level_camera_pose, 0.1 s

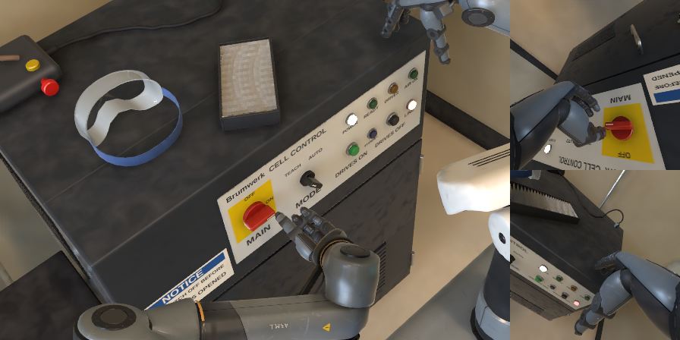R 179 725 868, 0 100 0, -63 0 78, 96, tips 17 -13 122, 29 106 124, 6 107 125, -18 107 121. L -65 911 644, -64 1 77, -37 -88 -29, 31, tips 17 -23 123, 26 -71 125, 6 -70 124, -15 -69 120. Camera 1736, -10 76 64, 99 14 0
R545681467500600500437500578096t500500500i500500500m500500500r500500500 L484728411436501577463412471031t500500500i500500500m500500500r500500500

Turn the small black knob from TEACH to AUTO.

L487728414437501577442433454032r500499500
